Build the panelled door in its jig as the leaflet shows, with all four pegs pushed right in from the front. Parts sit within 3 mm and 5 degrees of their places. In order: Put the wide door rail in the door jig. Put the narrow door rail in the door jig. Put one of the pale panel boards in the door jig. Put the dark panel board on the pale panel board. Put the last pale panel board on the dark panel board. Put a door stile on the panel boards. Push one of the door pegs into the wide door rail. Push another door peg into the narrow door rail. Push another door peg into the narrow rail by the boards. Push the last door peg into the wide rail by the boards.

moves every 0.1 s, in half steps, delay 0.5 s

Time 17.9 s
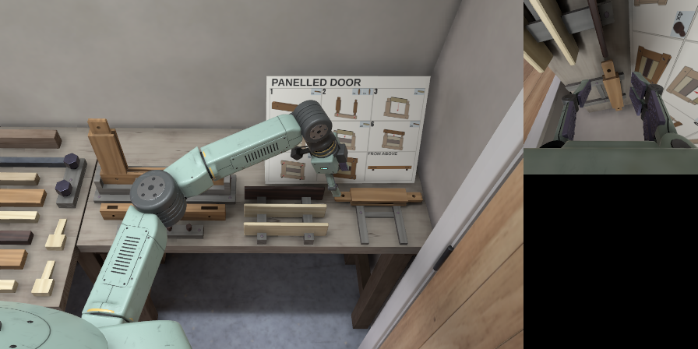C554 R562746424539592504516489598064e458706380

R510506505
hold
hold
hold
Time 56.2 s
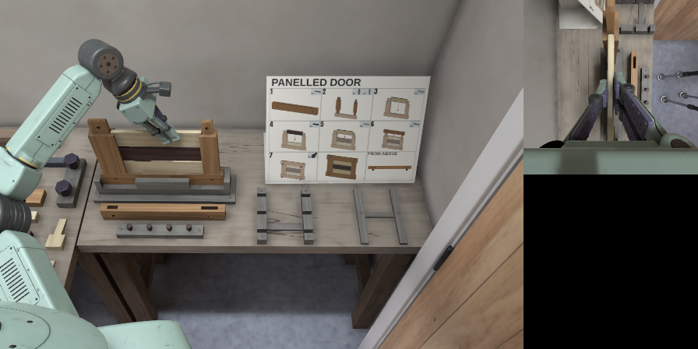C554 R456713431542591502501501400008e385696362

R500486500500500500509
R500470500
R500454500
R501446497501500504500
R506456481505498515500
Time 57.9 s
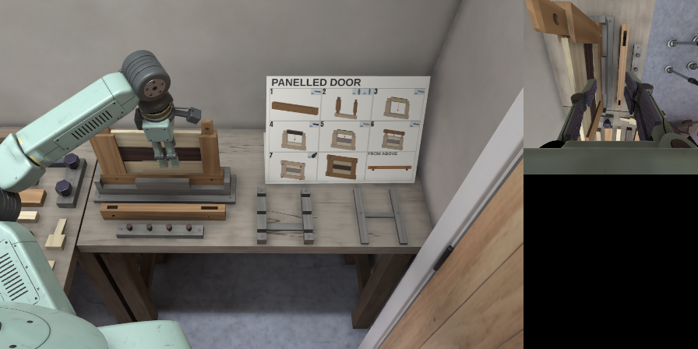C554 R458712415499599510503510401046e389678358

R482570496492500520500
R484548497495500510500
R489530500497502503500
R496514499498502501500
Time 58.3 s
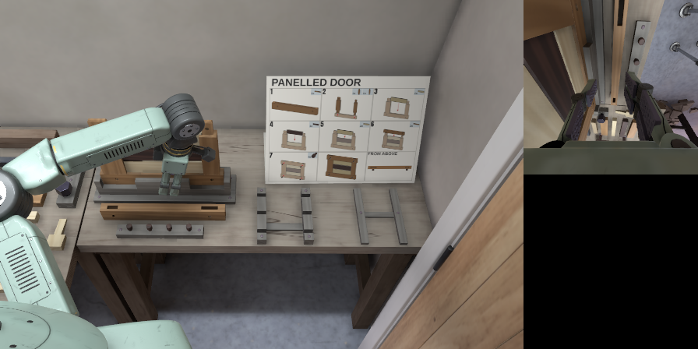C554 R456735411472596506503507400046e394680363

hold
hold
R500498500
hold
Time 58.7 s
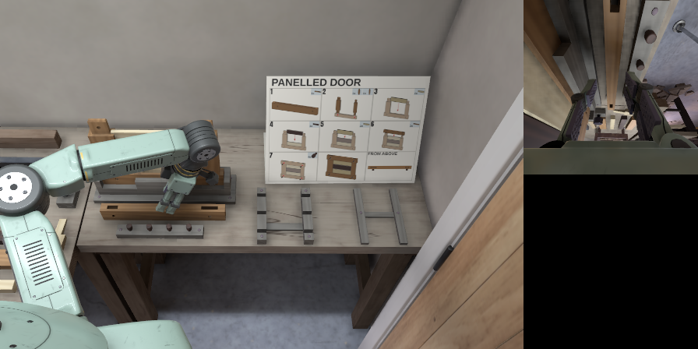C554 R452751410458591501502502400046e399685367

hold
R493514498
R487528498
R480538499
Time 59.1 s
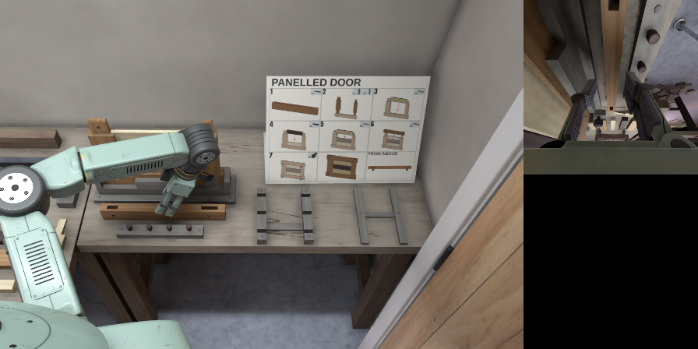C554 R451753410458591501501501400046e398686368

R478540497497500499460
R484530497497498499460
R491518499500500500460
R496506501502500499460
R498502501500500500465
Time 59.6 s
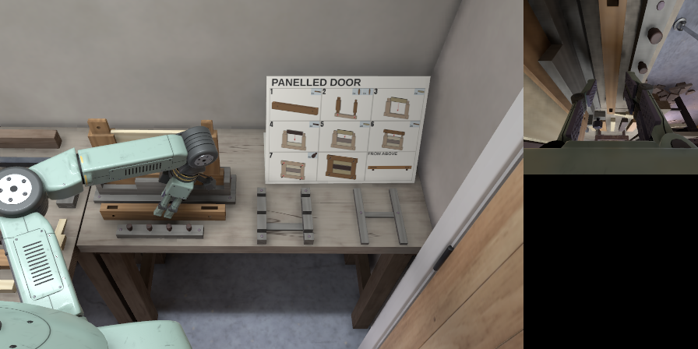C554 R450756410458591500501501400046e397687367

hold
hold
hold
hold
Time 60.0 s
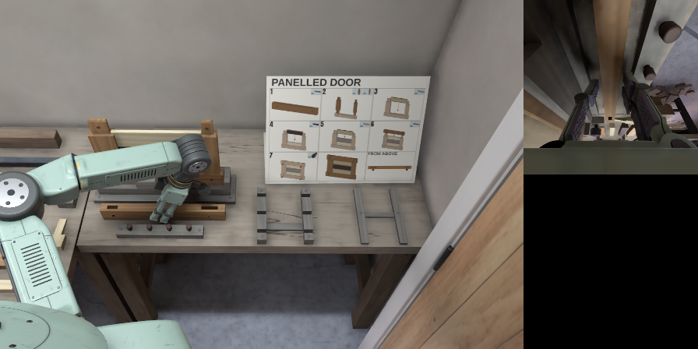C554 R447762410458591499501500400035e395690367

R500486500
R502470499500498500500
R502450495504486499500
R504436488504474499500
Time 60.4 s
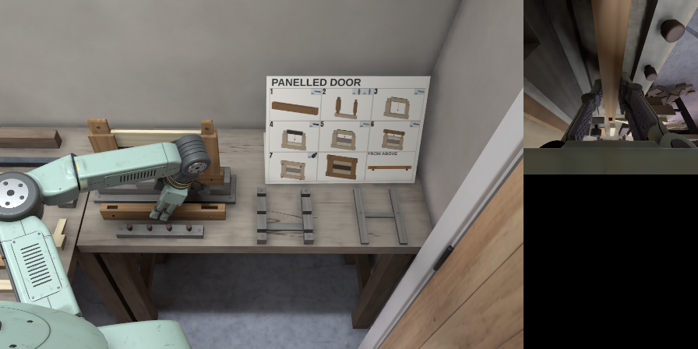C554 R446762410458591499501500400023e394691367

R508432480506466500500
R511436472506464500500
R513442465504462499500
R514448463503462497500
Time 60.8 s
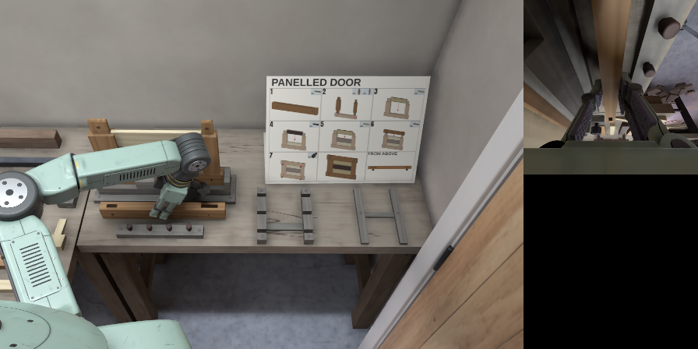C554 R446759410458591499502500400023e395689366

R517452460503462497500
R518452457503462497500
R518456457503462497500e497480486
R518460457503462497500
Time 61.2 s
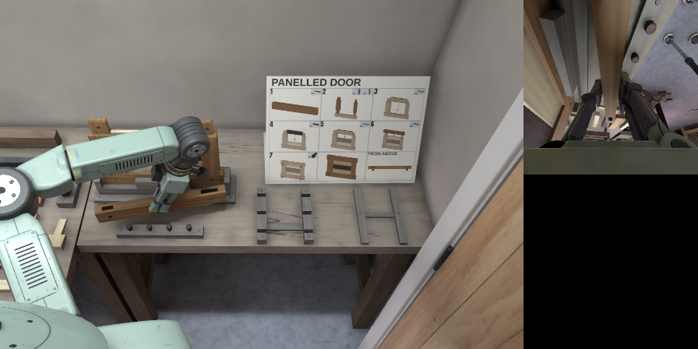C554 R448746406460591494524504403023e395682364

R517462460501462497500
R518460462501462496500
R517462466502462495500
R516464469502462495500
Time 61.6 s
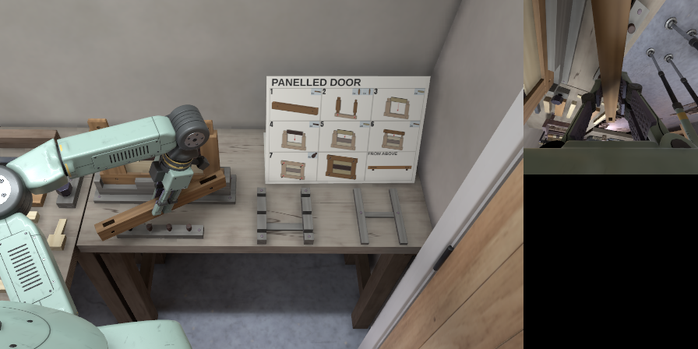C554 R452735397465593486551506414023e395676361

R517464470501464496500e488498491
R514464474501464496500e485508495
R512464481501462496500e487496488
R512462485501462496500e487498488
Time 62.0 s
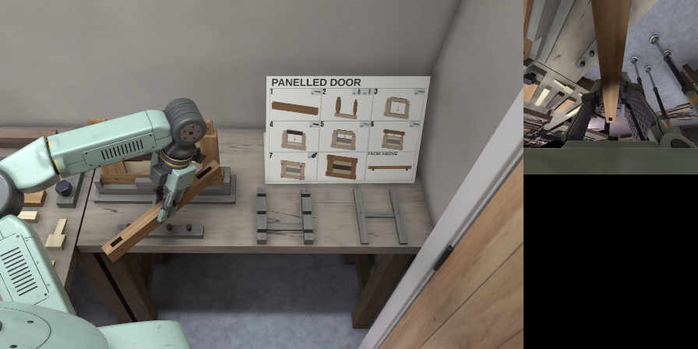C554 R455727388472594479573506432023e394671357

R511462490501462496500e485508495
R509466495500462494500e486502490
R505466502500464494500e489496487
R504462505501464496500e488510496
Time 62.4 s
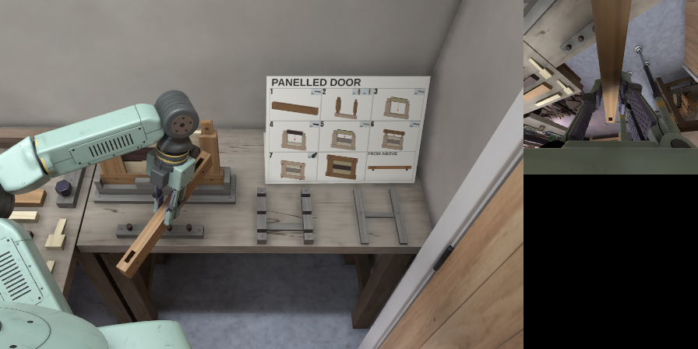C554 R459719382482595474589504454023e391669354

R502462512501462496500e490506495
R501466519501462496500e493492488
R498464524500462494500e494494489
R498464529500462494500e494510502
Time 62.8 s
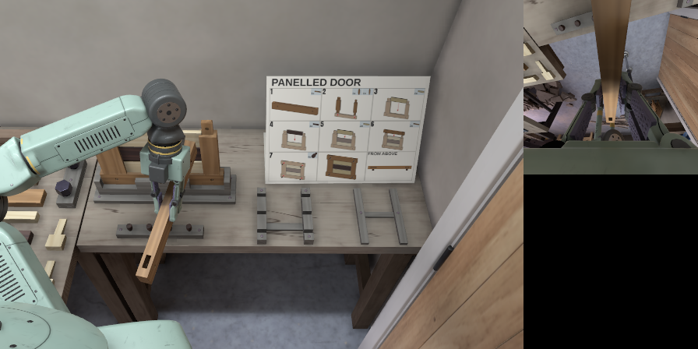C554 R461712380494596471598500482023e388669352

R496466536500464494500e497508503
R494466541499464496500e501496497
R490466544499462496500
R489468546501462496500
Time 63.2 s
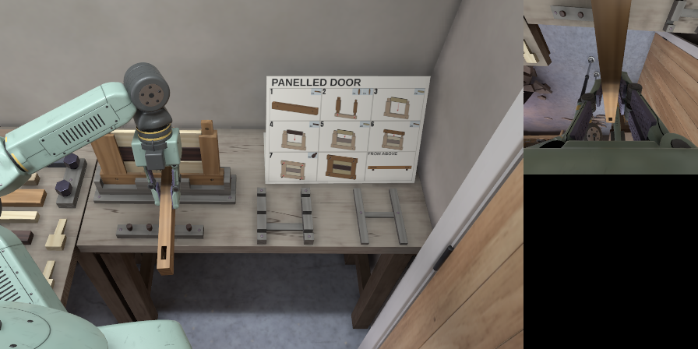C554 R462704382506596471599497510023e386669350

R487470552500464494500e503508509
R484472557498464494500e506514517
R483476559496462495500e509504512
R483478559499462496500e512492504
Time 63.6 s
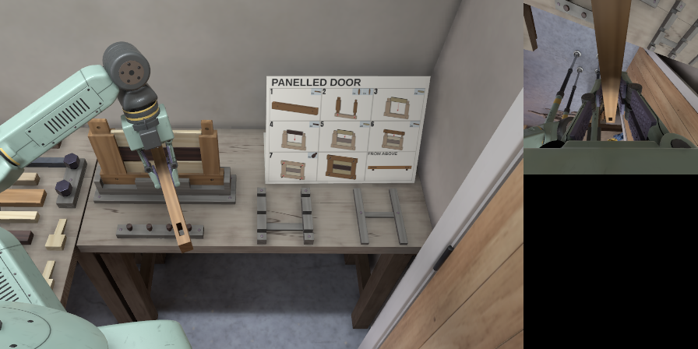C554 R460696390518595474593493537023e386670350

R483480557499462496500e512492504
R483482559497462497500
R483486557497462497500
R481490554497462497500
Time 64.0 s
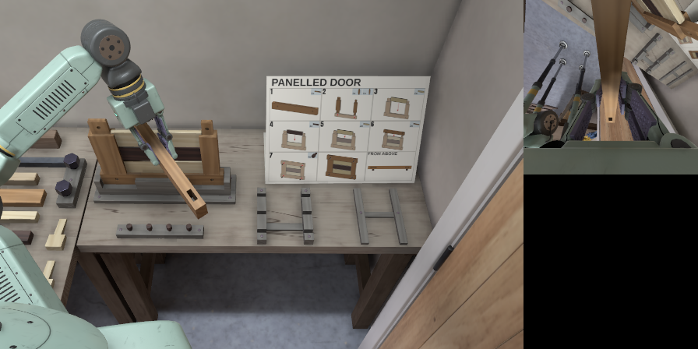C554 R458690401528594479579490561023e387670351

R482494549497464497500
R485498546497464497500e505514515
R487506539496462499500e500518513
R487510535493462498500
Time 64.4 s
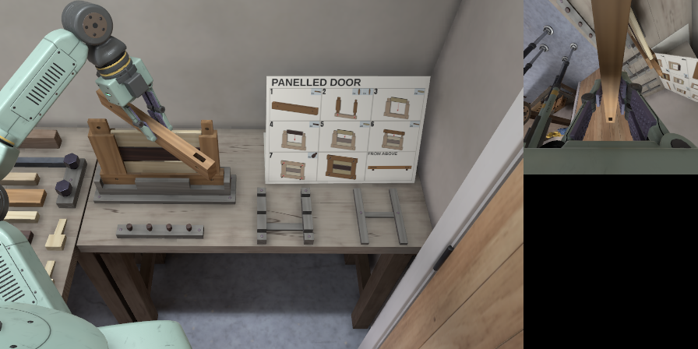C554 R454686413536592486558490581023e390668353

R490512525493464498500
R494516517494466500500
R495516508494474500500
R497510503496484499500e489510500
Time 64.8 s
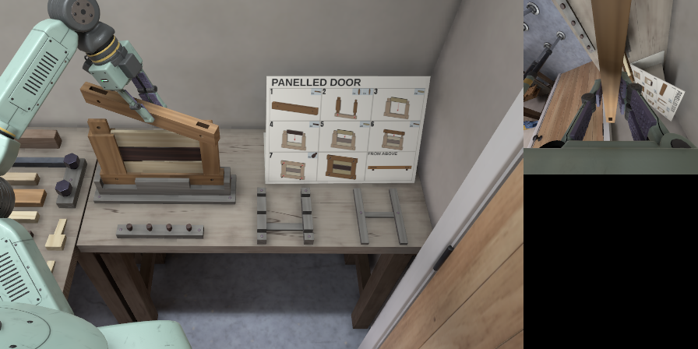C554 R450684424541591493534492594023e392669354

R498504501498492501500
hold
hold
hold
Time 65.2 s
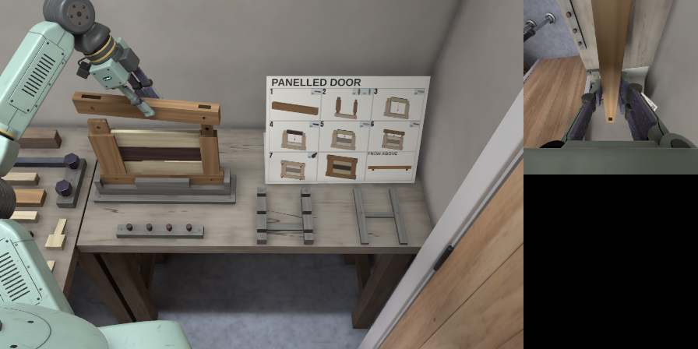C554 R448688430542591500507497600023e391670354

hold
R500506500
R500512500498500501500
R500516500
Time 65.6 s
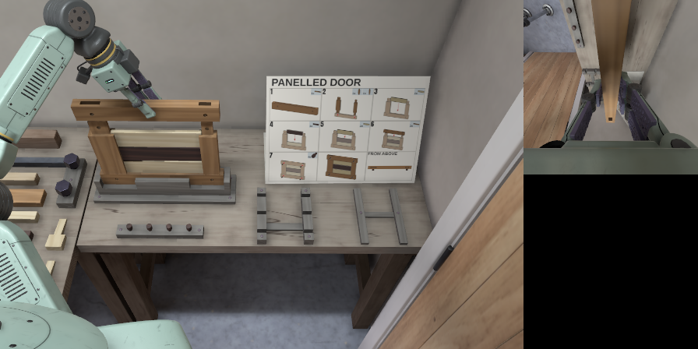C554 R448689431542591501499499600023e389671354

R500518500
R500528500
R500538500
R500540500
R500534500
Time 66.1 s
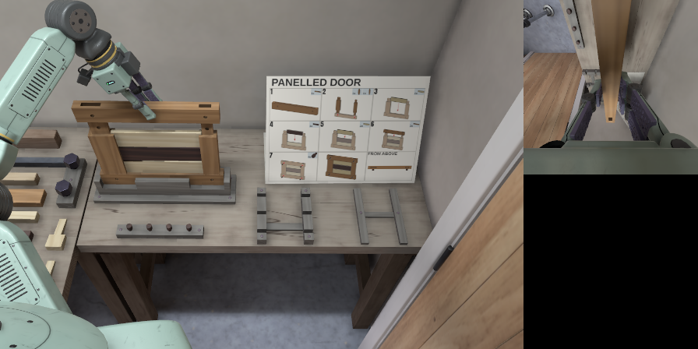C554 R448691431542591501499500600023e389672354

R497524499
R500514500
R500504500
R500502500
